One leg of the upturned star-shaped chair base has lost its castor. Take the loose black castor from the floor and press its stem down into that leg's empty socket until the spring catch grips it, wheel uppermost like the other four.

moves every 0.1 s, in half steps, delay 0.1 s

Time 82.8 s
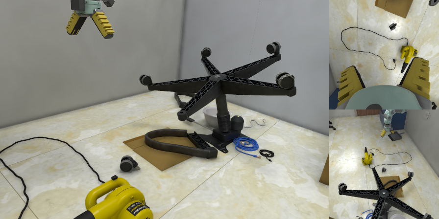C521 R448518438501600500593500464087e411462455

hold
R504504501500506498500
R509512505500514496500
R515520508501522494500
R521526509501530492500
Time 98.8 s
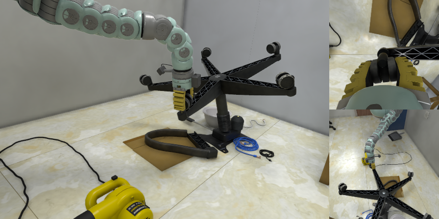C521 R523568446514598517542479588041e476508428

hold
hold
hold
hold
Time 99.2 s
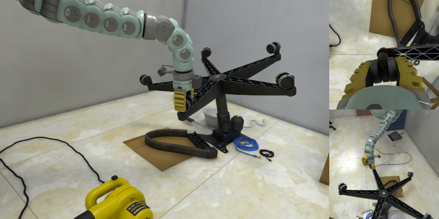C521 R524569446514598517542479588041e477508428

R502502498504510501500
R500504498508520503500
R498504496513528506500
R496502497515534508500
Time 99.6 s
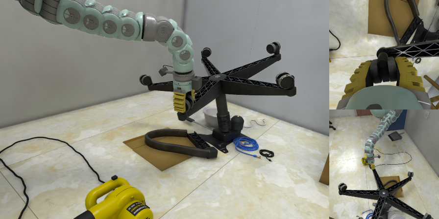C521 R524569445514597519548476585041e477509428

R496502497515540510500
R497502494517540510500
R498502496517540508500
R496502497517540508500
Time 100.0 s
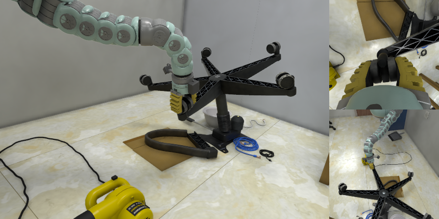C521 R523570444514595527572471563041e475513426

R494502497519540508500
R494500497519538508500
R496502499519538508500
R496502499519540508500
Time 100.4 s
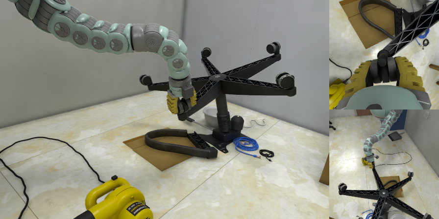C521 R522570444518592534586469539041e471518424

R496500499519540506500
R496500499519540504500
R494502501519538504500
R494502501519538504500
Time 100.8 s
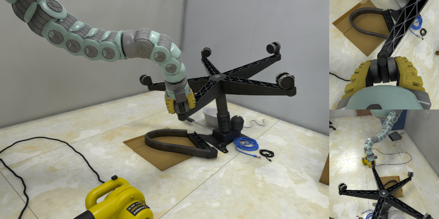C521 R521570444525588541595469509041e467523424

R494502503519540506500
R496500500519540504500
R494502501519540504500
R494502501518540502500
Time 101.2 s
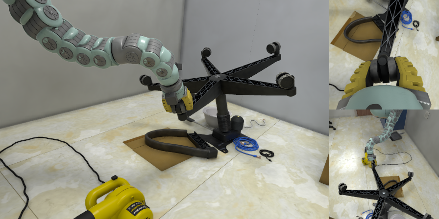C521 R519571444535582545593474474041e461528426

R494502503518540502500
R497502504518538500500
R499500504516534500500
R496500502512530501500e477504527
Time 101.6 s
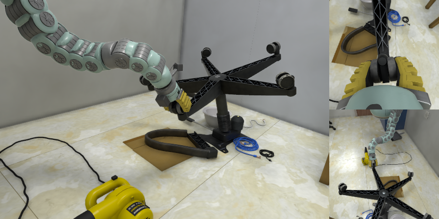C521 R518571444546577544583479449041e454533430

R498500502510524501500
R500500502508516499500
R504502503504508500500
R507504507
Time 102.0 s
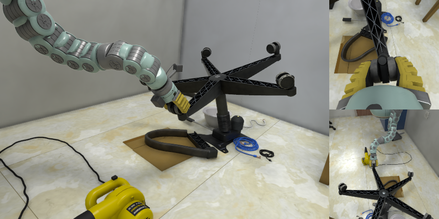C521 R518571445554574541573485433041e450534434

R509508511
R512510515
R516514518
R519520520
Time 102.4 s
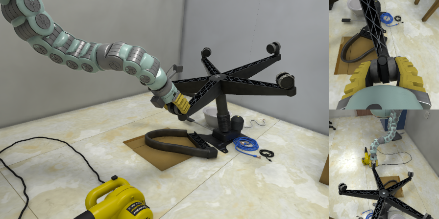C521 R518572445554574541572485432041e451534435

R523522523500500500490
R523524525500498500490
R526524529500498500490
R526524529500498502490
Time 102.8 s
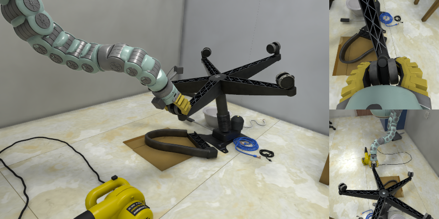C521 R519573446554574540572484432046e451534435

R524518531502498502490
R524516531502500500490
R522514532502500500490
hold
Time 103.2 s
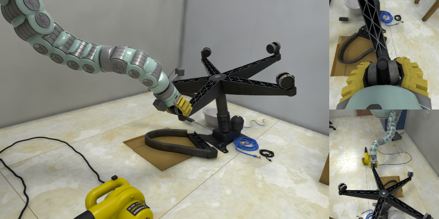C521 R520575446555574540572483432046e452534434

hold
hold
R520510528502498502490
R520510528502498502490
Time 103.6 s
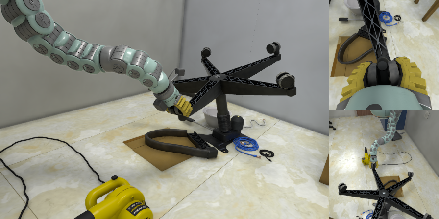C521 R520575446555574540571484432046e452534434

R518510530502498500490
R518510530502498500490
R518510530502498502490
R518510530502498502490
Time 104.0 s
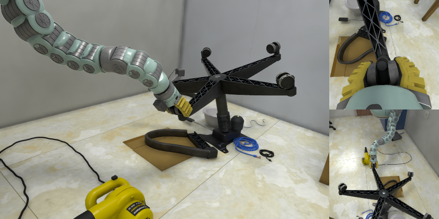C521 R520575446555574540571484432043e452534434

R518510528502498502490
R515508524502498500490
R510506519
R508504513
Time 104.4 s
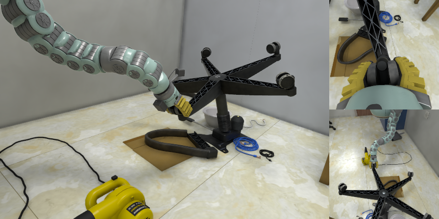C521 R520575446555574540572484432043e452534434

R503502508
R500500504
R500498500
hold
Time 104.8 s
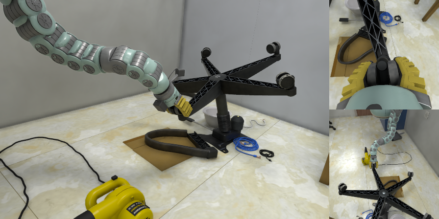C521 R520575446555573540572484432043e451535434

hold
hold
R500498500
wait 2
R500498500500498502520
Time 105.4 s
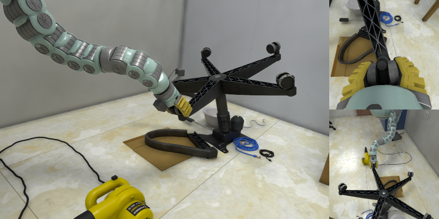C521 R520575446555573540572484432043e451535434

hold
hold
hold
hold
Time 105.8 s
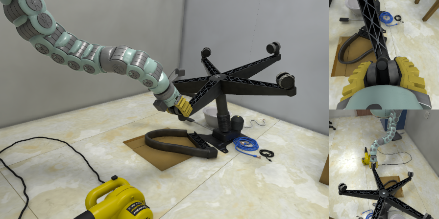C521 R520575446554574541572484432048e451535434

hold
hold
hold
R494496497500500500516
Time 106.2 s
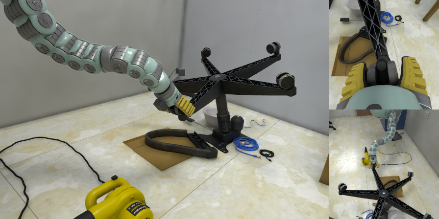C521 R520575446554574541572485433065e451535433

R487484492
R478468487500500500518
R469450478
R462438472500500500514
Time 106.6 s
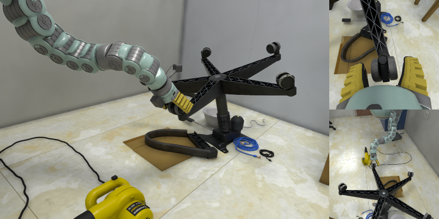C521 R518571445554574541572485433070e449534434

R458430471
R460430473e491474505
R467438474
R473450481
